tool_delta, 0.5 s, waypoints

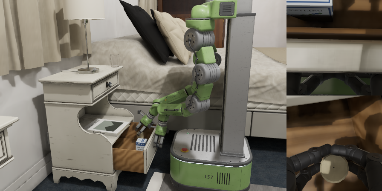R -48 736 1729, -54 81 22, 37 0 93, 0, tips 18 -9 139, 18 2 136, -18 28 146, -18 -29 146. L 83 766 1559, -16 99 5, 24 -1 97, 8, tips 19 12 145, 18 -12 145, -18 -5 141, -18 5 141. Camera 968, 0 26 96, 100 2 0

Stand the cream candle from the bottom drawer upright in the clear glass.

R528501441500500500534t500485507i500523510m500494501r500507501 L495500498500499500492t499477487i504539472m500527482r500473482
